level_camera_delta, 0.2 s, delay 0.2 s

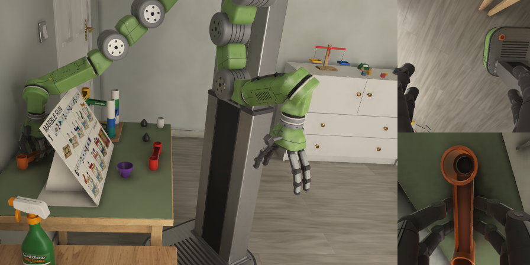R -552 662 1154, -13 99 4, 94 14 -30, 22, tips 18 -18 147, 18 19 147, -18 19 147, -18 -19 147. L 268 476 823, 0 100 0, -58 0 81, 126, tips 18 74 147, 18 -74 147, -18 -74 147, -18 74 147. Base. Camera 688, 4 41 91, 100 -9 0

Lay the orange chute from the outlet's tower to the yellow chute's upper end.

R500489500500500500482t500530482i500456471m500456471r500543472 L500500500
